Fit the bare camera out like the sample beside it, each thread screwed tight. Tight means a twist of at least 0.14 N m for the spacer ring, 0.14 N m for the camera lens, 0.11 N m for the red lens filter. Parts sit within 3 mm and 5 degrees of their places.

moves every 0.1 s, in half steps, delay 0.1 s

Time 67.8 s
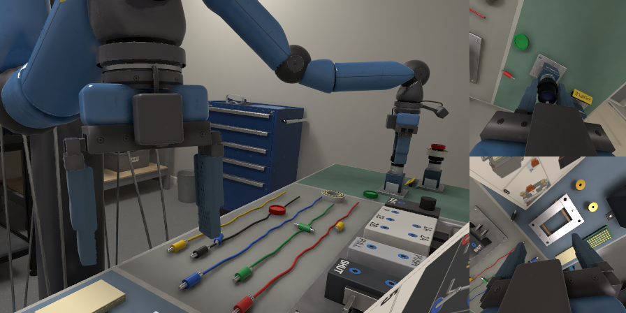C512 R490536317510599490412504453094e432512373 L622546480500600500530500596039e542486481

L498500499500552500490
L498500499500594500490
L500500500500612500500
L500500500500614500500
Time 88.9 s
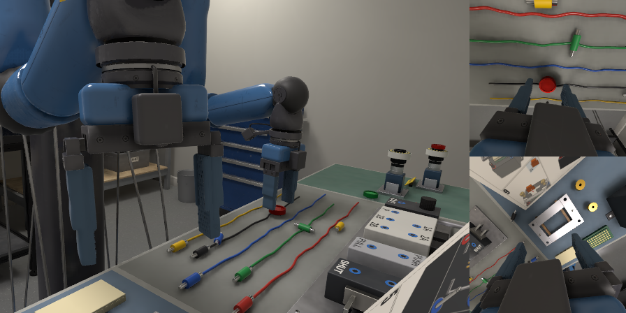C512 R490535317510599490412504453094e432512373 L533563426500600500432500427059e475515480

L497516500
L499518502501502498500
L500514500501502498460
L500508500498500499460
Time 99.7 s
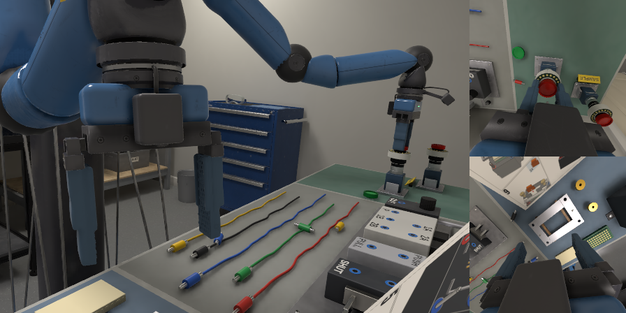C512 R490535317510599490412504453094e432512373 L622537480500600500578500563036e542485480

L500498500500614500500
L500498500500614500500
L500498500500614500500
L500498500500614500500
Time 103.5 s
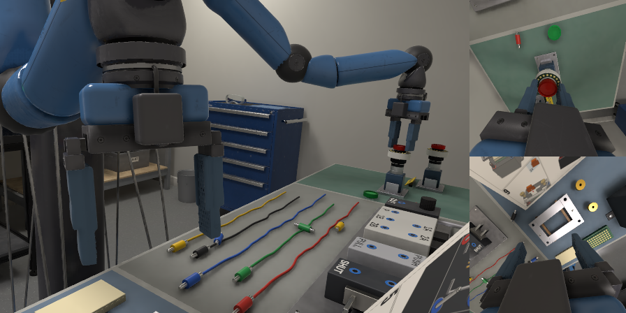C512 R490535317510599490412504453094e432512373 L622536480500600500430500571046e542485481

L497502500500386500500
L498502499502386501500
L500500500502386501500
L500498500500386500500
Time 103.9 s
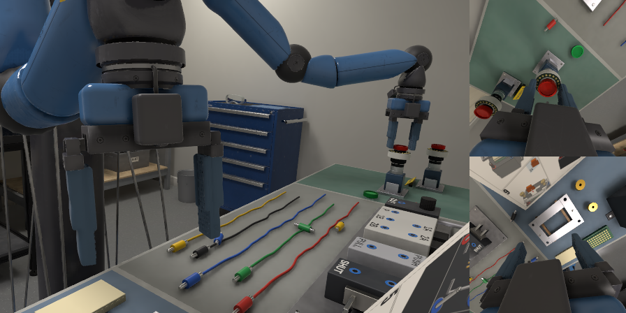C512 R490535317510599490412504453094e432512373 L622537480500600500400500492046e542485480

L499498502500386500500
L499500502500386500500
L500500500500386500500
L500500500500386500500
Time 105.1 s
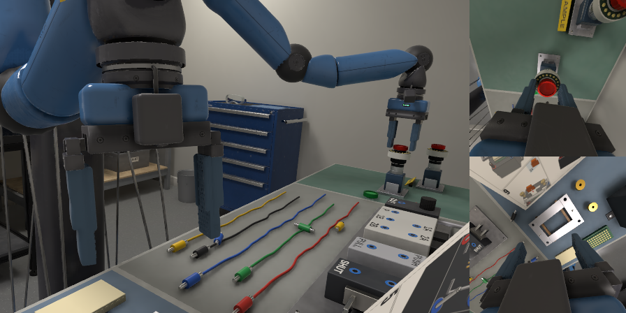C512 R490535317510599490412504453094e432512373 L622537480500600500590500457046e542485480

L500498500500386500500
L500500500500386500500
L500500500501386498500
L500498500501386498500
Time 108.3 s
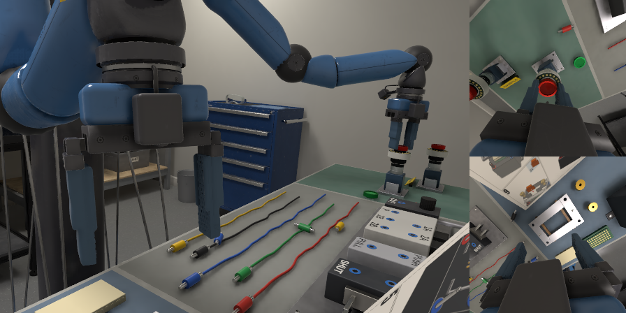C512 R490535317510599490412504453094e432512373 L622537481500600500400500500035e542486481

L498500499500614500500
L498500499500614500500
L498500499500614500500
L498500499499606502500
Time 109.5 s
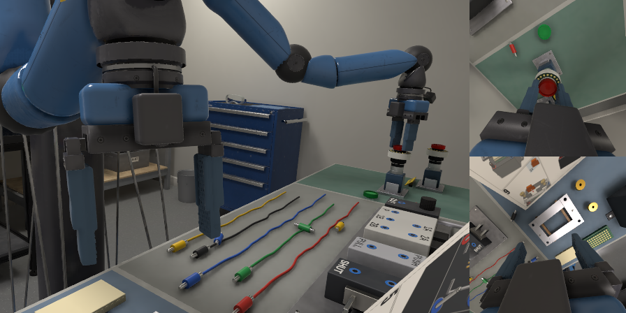C512 R490535317510599490412504453094e432512373 L622537480500600500470500596035e542486480

L500500500500472500500
L500500500500426500500
L500498500500396500500
L499498502500386500500
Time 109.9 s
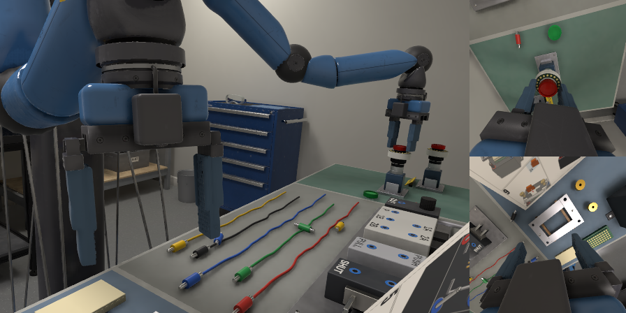C512 R490536317510599490412504453094e432512373 L622537480500600500430500571045e542486480

L499498502500384500500
L500500500500384500500
L500500500500386500500
L500498500500386500500
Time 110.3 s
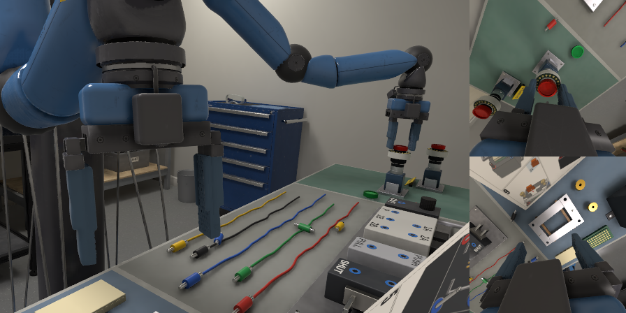C512 R490535317510599490412504453094e432512373 L622537480500600500400500491045e542486480

L500498500500384500500
L500498500500384500500
L500500500500386500500
L500500500500386500500
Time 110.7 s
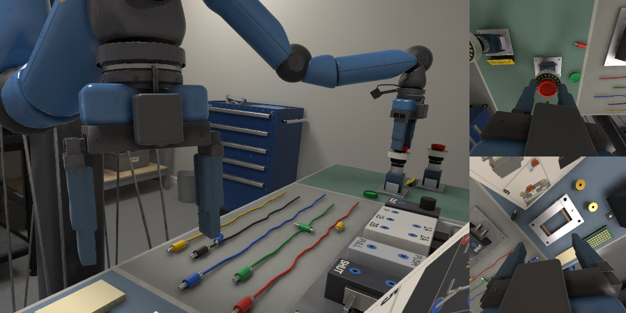C512 R490535317510599490412504453094e432512373 L622537480500600500443500418045e542485481

L500500500500384500500
L500498500500384500500
L499498502500386500500
L499498502500386500500
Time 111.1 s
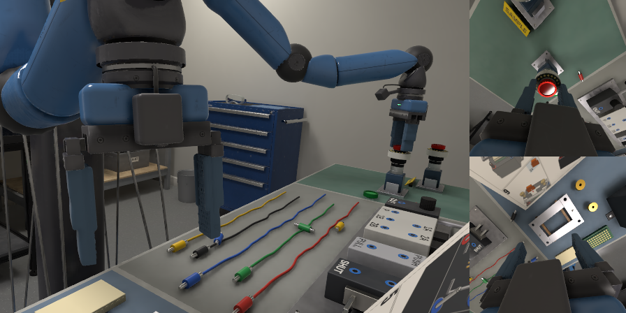C512 R490535317510599490412504453094e432512373 L622537480500600500527500404045e542485481

L500500500500410500460
L500500500500456500460
L498500499500490500460
L498500499500502500500
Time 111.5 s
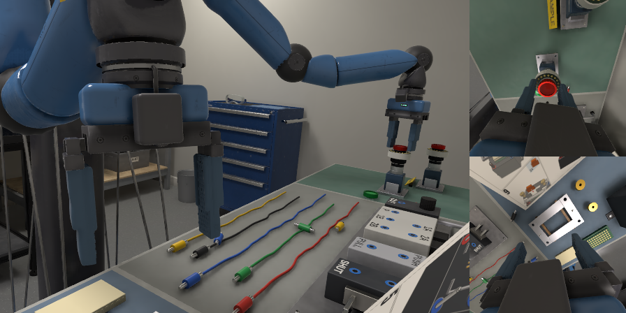C512 R490535317510599490412504453094e432512373 L622537480500600500564500423037e542485481

L500500500500530500463
L500500500500574500500
L500500500500604500500
L500500500500614500500
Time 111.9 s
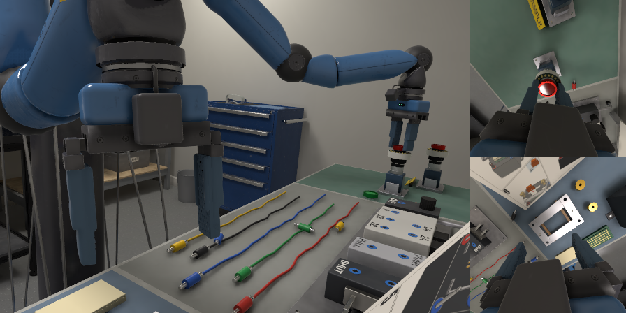C512 R490535317510599490412504453094e432512373 L622537480500600500521500402036e542485481

L500500500500614500500
L500500500500612500500
L500500500500612500500
L500500500500614500500
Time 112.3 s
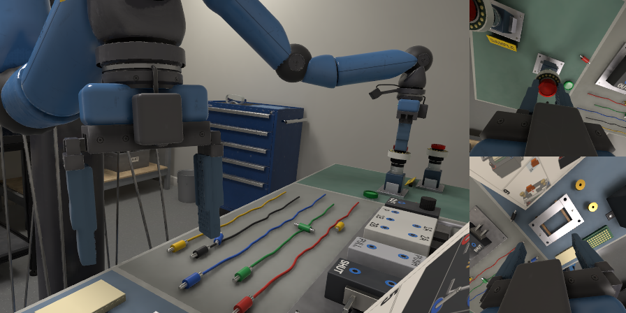C512 R490535317510599490412504453094e432512373 L622537480500600500439500421036e542485480

L500500500500614500500
L500500500500614500500
L500500500500614500500
L500500500500614500500
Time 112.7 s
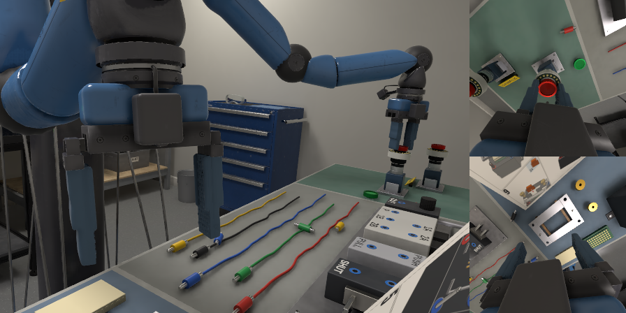C512 R490535317510599490412504453094e432512373 L622537480500600500400500495036e542486480

L500500500499614502500
L500500500500614500500
L500498500500590500500
L500498500500544500500
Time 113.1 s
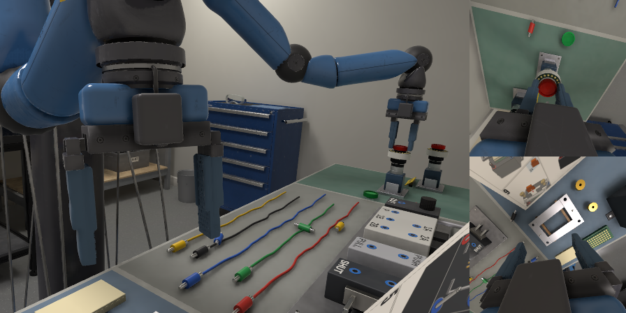C512 R490535317510599490412504453094e432512373 L622537481500600500425500567035e542486481

hold
L500498500500504500500
hold
hold
L498498499500504500516
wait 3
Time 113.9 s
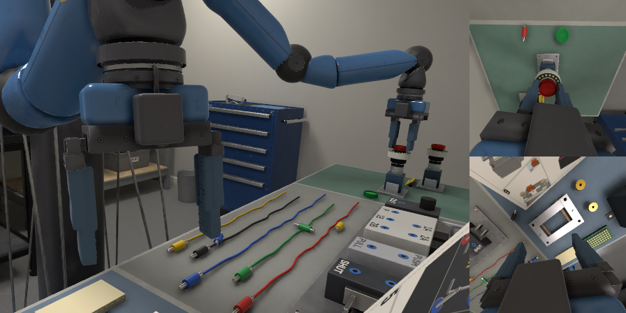C512 R490535317510599490412504453094e432512373 L622537481500600500429500570035e542486481

hold
L500500500
L502500501500500500500
hold
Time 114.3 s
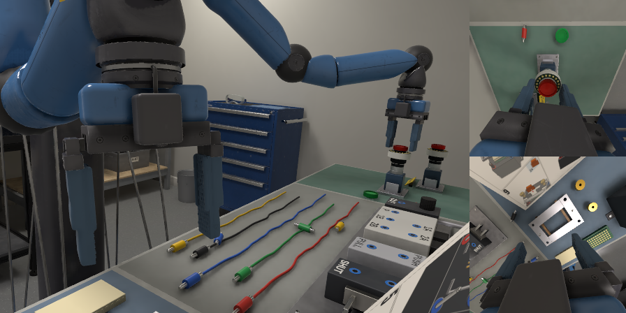C512 R490535317510599490412504453094e432512373 L622537480500600500430500571051e542485480

L499500502
hold
hold
hold
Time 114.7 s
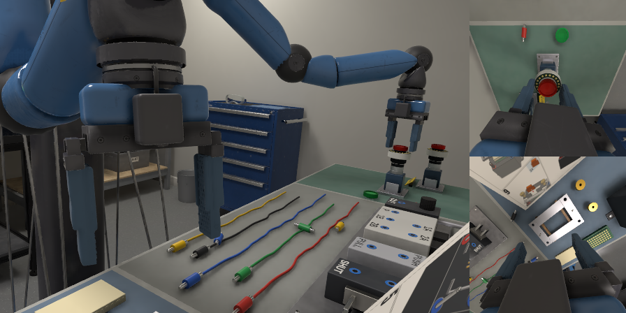C512 R490535317510599490412504453094e432512373 L622537480500600500429500571051e542486480

L496484499500480500500
L484470500500456500519
L453466501500438500500
L420470500498426499500
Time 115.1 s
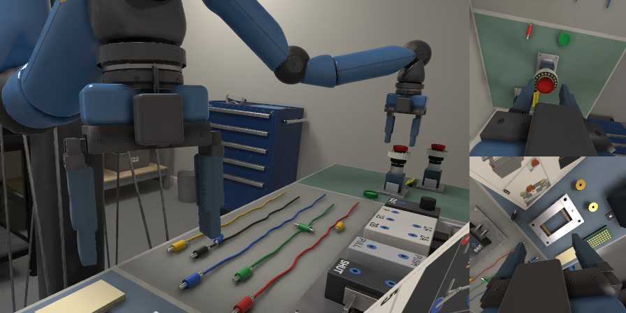C512 R490536317510599490412504453094e432512373 L617532480500600500412500548059e538489481

L409480498496424489500
L410490499496426479500
L419498501495426481500
L430502500490422487500
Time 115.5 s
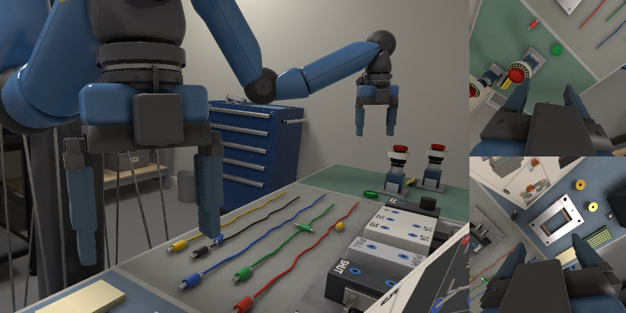C512 R489535317510599490412504453094e432512373 L598529481513599500401513492070e518504481

L452508499491430492500
L470512499491444498500
L486508499493464502500
hold
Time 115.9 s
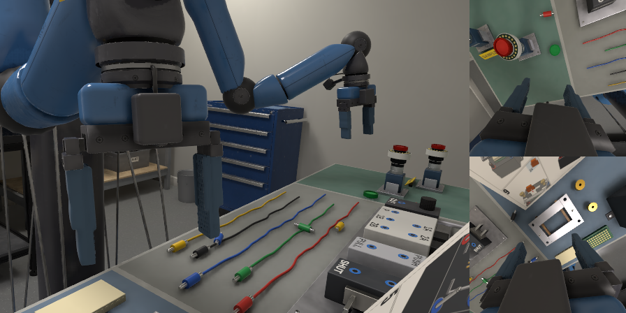C512 R490535317510599490412504453094e432512373 L590530480516599500414514451070e510508480

hold
hold
hold
hold
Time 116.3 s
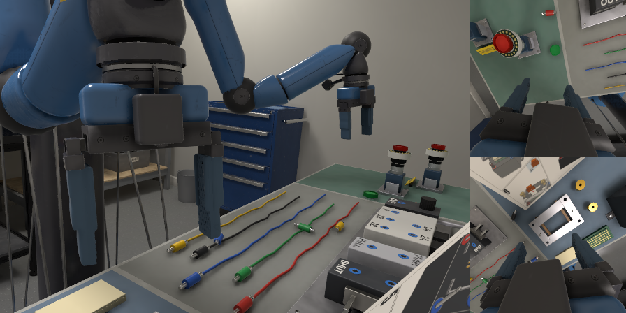C512 R490535317510599490412504453094e432512373 L590530480516599500414513450070e510508480

hold
hold
hold
hold
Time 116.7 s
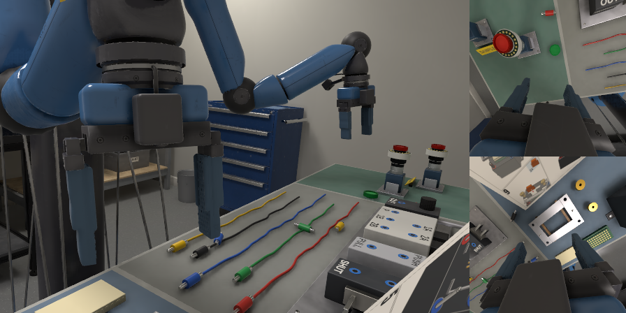C512 R490535317510599490412504453094e432512373 L590530480516599500414513450070e510508481

done
